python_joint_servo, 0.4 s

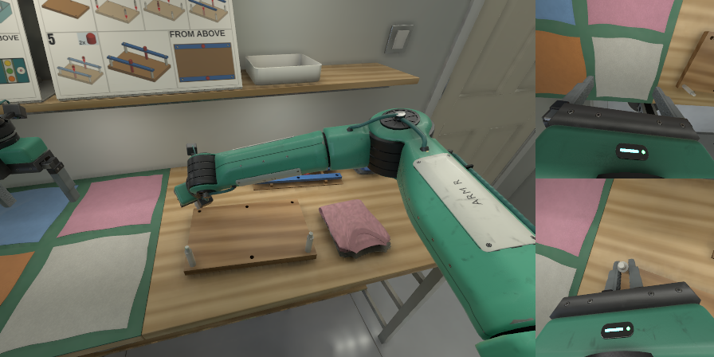R joints 97 7 -105 91 -120 56 -112, 651 142 79, 54 31 -78, 50 -86 0, 15. L joints 108 68 -90 105 101 -104 39, 528 404 220, 0 0 -100, 1 -100 0, 110. Torso joints 547. Base. Head -7 38. Camera 141 -7 531, 78 -9 -61, -12 -99 0
right.servo_j([1.699, 0.119, -1.835, 1.588, -2.089, 0.972, -1.954])
right.gripper.move(0.015)
left.servo_j([1.879, 1.181, -1.571, 1.839, 1.761, -1.807, 0.687])
left.gripper.move(0.110)
torso.move(0.547)
base.move(0.000, 0.000, 0.000)
head.move(-0.118, 0.658)

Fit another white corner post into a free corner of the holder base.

right.servo_j([1.693, 0.119, -1.838, 1.585, -2.095, 0.968, -1.952])
right.gripper.move(0.000)
